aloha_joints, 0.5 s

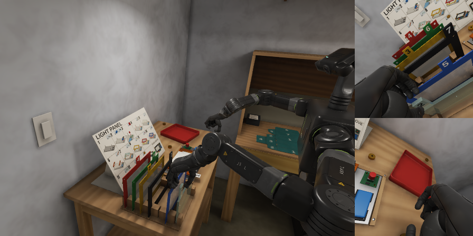R joints 86 39 -91 105 48 -82 84, 524 -159 121, 1 0 -100, 97 -25 1, 18, tips 17 24 107, 17 70 107, 6 43 74, -10 41 66, -22 39 59. L joints 69 85 -65 111 68 -63 37, 448 433 169, 0 0 -100, -99 -11 0, 23, tips 15 -28 125, 21 -66 125, 4 -65 125, -12 -66 122, -27 -68 110. Torso joints 359. Base. Camera 217 967 656, 41 -83 -37, -88 -47 6
[1.202, 1.476, -1.130, 1.934, 1.190, -1.106, 0.638, 0.24, 0.015, -0.028, 0.125, 0.021, -0.066, 0.125, 0.004, -0.065, 0.125, -0.012, -0.066, 0.122, -0.027, -0.068, 0.110, 1.496, 0.688, -1.583, 1.840, 0.843, -1.437, 1.469, 0.18, 0.017, 0.024, 0.107, 0.017, 0.070, 0.107, 0.006, 0.043, 0.074, -0.010, 0.041, 0.066, -0.022, 0.039, 0.059, 0.359, 0.000, 0.000, 0.000]

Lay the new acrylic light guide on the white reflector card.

[1.164, 1.479, -1.151, 1.936, 1.157, -1.055, 0.660, 0.24, 0.015, -0.027, 0.124, 0.021, -0.066, 0.125, 0.004, -0.065, 0.125, -0.012, -0.066, 0.122, -0.027, -0.069, 0.109, 1.497, 0.688, -1.583, 1.840, 0.843, -1.438, 1.469, 0.19, 0.017, 0.024, 0.107, 0.016, 0.070, 0.107, 0.006, 0.044, 0.073, -0.010, 0.041, 0.065, -0.021, 0.039, 0.059, 0.359, 0.000, 0.000, 0.001]
